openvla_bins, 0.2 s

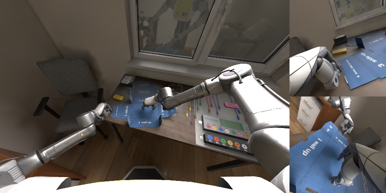R 30 102 816, -1 54 84, -100 -5 3, 40, tips 12 12 134, 16 89 135, 6 47 80, -11 43 72. L -280 116 820, 33 38 86, 1 91 -41, 0, tips 23 -48 87, 19 -51 134, 7 -47 81, -11 -44 71. Base. Head 0 49. Camera 707, 0 -66 -75

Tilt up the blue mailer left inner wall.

128 135 135 128 128 128 98 128 128 128 128 128 128 128 128 128 128 128 128 128 128 127 128 128 128 0 128 128 128 128 128 128 128 128 128 128 128 128 128 128 128 128 128
